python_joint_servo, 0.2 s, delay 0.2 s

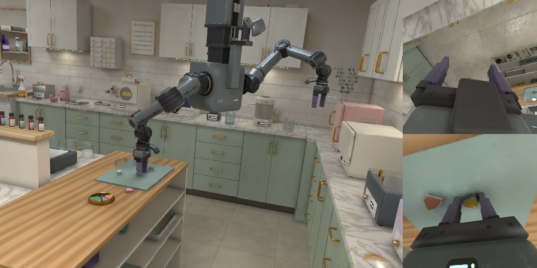R joints 81 55 134 127 62 -25 -114, -41 -488 910, 0 0 -100, 45 -89 0, 43. L joints -7 134 5 107 -70 40 120, 400 472 1279, 0 0 -100, 0 -100 0, 94. Torso joints 609. Base. Camera 1268 -1430 1506, -67 70 -23, 71 70 8
right.servo_j([1.422, 0.954, 2.333, 2.211, 1.076, -0.437, -1.986])
right.gripper.move(0.043)
left.servo_j([-0.130, 2.343, 0.093, 1.876, -1.214, 0.696, 2.097])
left.gripper.move(0.094)
torso.move(0.609)
base.move(0.000, 0.000, 0.000)

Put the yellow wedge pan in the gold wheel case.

right.servo_j([1.421, 0.961, 2.336, 2.211, 1.080, -0.439, -1.993])
right.gripper.move(0.001)
